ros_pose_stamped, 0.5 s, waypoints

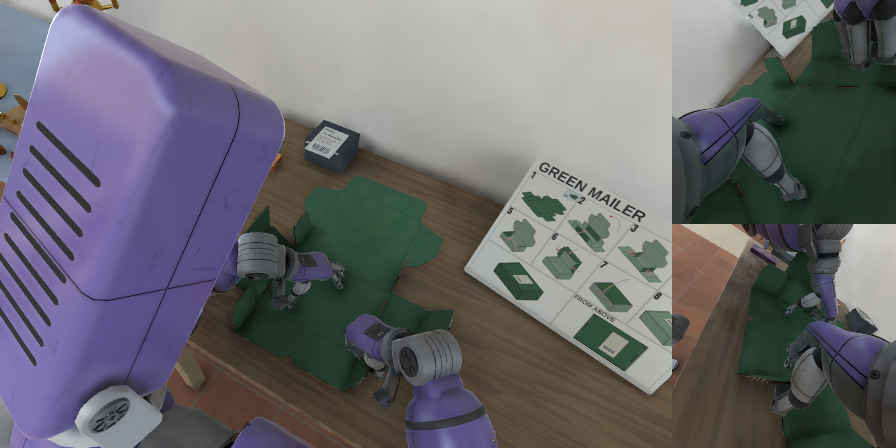R 390 -159 37, 1 -1 -100, 38 92 0, 6, tips 16 19 107, 20 36 72, 6 44 75, -10 40 66. L 478 -10 15, 3 -1 -100, -85 53 -3, 96, tips 15 12 122, 24 -104 125, 6 -106 125, -10 -40 66. Base. Camera 88 -219 788, 58 26 -77, 48 -88 6
right_pose: {position: {x: 0.3897, y: -0.1588, z: 0.0366}, orientation: {x: 0.195, y: 0.981, z: -0.002, w: 0.005}}
right_gripper: {position: 0.0057}
right_thumb: {thumb_x: 0.0161, thumb_y: 0.0188, thumb_z: 0.1066}
right_index: {index_x: 0.0201, index_y: 0.0355, index_z: 0.0718}
right_middle: {middle_x: 0.0061, middle_y: 0.0436, middle_z: 0.0745}
right_ring: {ring_x: -0.0100, ring_y: 0.0403, ring_z: 0.0665}
left_pose: {position: {x: 0.4783, y: -0.0098, z: 0.0147}, orientation: {x: -0.487, y: 0.873, z: -0.011, w: 0.009}}
left_gripper: {position: 0.0960}
left_thumb: {thumb_x: 0.0149, thumb_y: 0.0119, thumb_z: 0.1219}
left_index: {index_x: 0.0238, index_y: -0.1038, index_z: 0.1250}
left_middle: {middle_x: 0.0063, middle_y: -0.1065, middle_z: 0.1248}
left_ring: {ring_x: -0.0101, ring_y: -0.0398, ring_z: 0.0661}
base: {forward: 0.0000, left: 0.0000, turn_left: 0.000}

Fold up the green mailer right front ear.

right_pose: {position: {x: 0.3890, y: -0.0799, z: 0.0166}, orientation: {x: 0.194, y: 0.979, z: 0.064, w: 0.016}}
right_gripper: {position: 0.0052}
right_thumb: {thumb_x: 0.0159, thumb_y: 0.0188, thumb_z: 0.1061}
right_index: {index_x: 0.0200, index_y: 0.0357, index_z: 0.0723}
right_ring: {ring_x: -0.0100, ring_y: 0.0402, ring_z: 0.0665}
left_pose: {position: {x: 0.4759, y: -0.0094, z: 0.0029}, orientation: {x: -0.486, y: 0.874, z: -0.002, w: 0.000}}
left_gripper: {position: 0.0870}
left_thumb: {thumb_x: 0.0177, thumb_y: 0.0069, thumb_z: 0.1230}
left_index: {index_x: 0.0236, index_y: -0.1056, index_z: 0.1243}
left_middle: {middle_x: 0.0075, middle_y: -0.0997, middle_z: 0.1270}
left_ring: {ring_x: -0.0102, ring_y: -0.0398, ring_z: 0.0660}
base: {forward: 0.0000, left: 0.0002, turn_left: 0.000}
